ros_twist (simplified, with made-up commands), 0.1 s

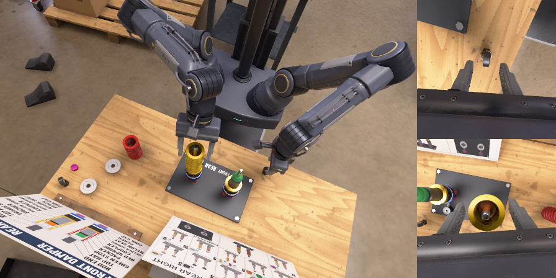R 517 -1 233, 36 10 -93, 27 -96 0, 71. L 379 240 74, 0 0 -100, -98 -18 0, 42. Base. Camera 799 99 916, -45 -11 -89, -39 92 8

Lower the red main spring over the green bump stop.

right_twist: {linear: {x: -0.042, y: -0.011, z: 0.013}, angular: {x: 0.00, y: 0.00, z: 0.00}}
right_gripper: {position: 0.071}
left_twist: {linear: {x: 0.000, y: 0.000, z: 0.000}, angular: {x: 0.00, y: 0.00, z: 0.00}}
left_gripper: {position: 0.042}
cmd_vel: {linear: {x: 0.000, y: 0.000}, angular: {z: 0.00}}
